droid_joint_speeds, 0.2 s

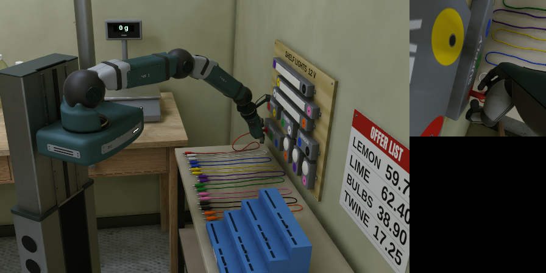R joints -66 80 45 25 147, 376 732 90, 4 89 -45, 28 -44 -85, 13, tips 16 27 107, 17 68 108, 7 43 70. Torso joints 810. Base. Camera 880 -1002 854, -37 83 -41, 91 41 2

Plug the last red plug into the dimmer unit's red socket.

[0.02, -0.23, 0.42, -0.19, -0.02, 0.79, -0.002, -0.027, 0.006, -0.006, 0.027, 0.002, 0.000, 0.001, 0.005, 0.000, 0.000, 0.000, 0.00]
